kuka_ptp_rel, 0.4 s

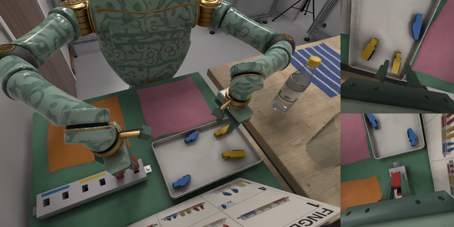R joints 111 26 -93 71 140 -102 -23, 609 -118 102, -5 25 -97, 99 16 0, 17. L joints 95 42 -74 103 130 -125 29, 524 199 64, 1 -1 -100, -96 -26 -1, 44. Torso joints 221. Base. Camera 835 -77 595, -59 16 -80, 21 98 4

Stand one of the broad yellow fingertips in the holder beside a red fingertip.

R: PTP_REL {A1 -1.99, A2 0.25, A3 0.05, A4 0.60, A5 -2.32, A6 1.94, A7 -0.88}
R: GRIP(0.0)
L: PTP_REL {A1 -5.61, A2 -0.34, A3 0.98, A4 -0.26, A5 -5.92, A6 2.67, A7 -1.95}
